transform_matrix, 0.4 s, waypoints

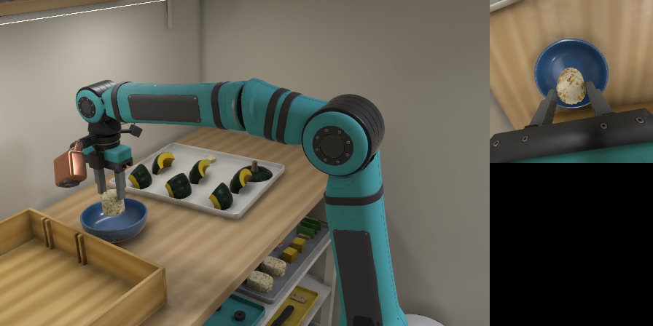R 709 186 112, 0 0 -100, -97 -26 0, 50. Base. Camera -240 724 668, 63 -66 -42, -72 -69 1
matrix: 0.261 -0.965 0.005 0.709 -0.965 -0.261 -0.002 0.186 0.003 -0.004 -1.000 0.112; gripper: 0.050
base: 0.000 0.000 0.000

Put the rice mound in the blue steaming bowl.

matrix: 0.261 -0.965 0.005 0.708 -0.965 -0.261 -0.002 0.186 0.003 -0.004 -1.000 0.070; gripper: 0.049
